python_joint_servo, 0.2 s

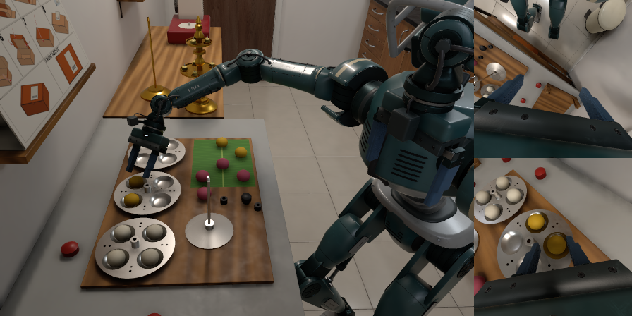R joints 92 61 -115 60 -37 43 -63, 611 -438 61, 54 41 -74, 61 -79 0, 52. L joints 154 42 -110 108 141 -101 63, 309 170 391, 0 0 -100, 0 100 0, 110. Torso joints 317. Base. Camera 740 453 729, -37 -72 -58, -90 44 3
right.servo_j([1.604, 1.063, -2.001, 1.056, -0.650, 0.753, -1.106])
right.gripper.move(0.052)
left.servo_j([2.683, 0.736, -1.915, 1.887, 2.459, -1.763, 1.093])
left.gripper.move(0.110)
torso.move(0.317)
base.move(0.000, 0.000, 0.000)

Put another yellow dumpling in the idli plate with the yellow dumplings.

right.servo_j([1.674, 1.220, -2.022, 1.231, -0.731, 0.762, -1.079])
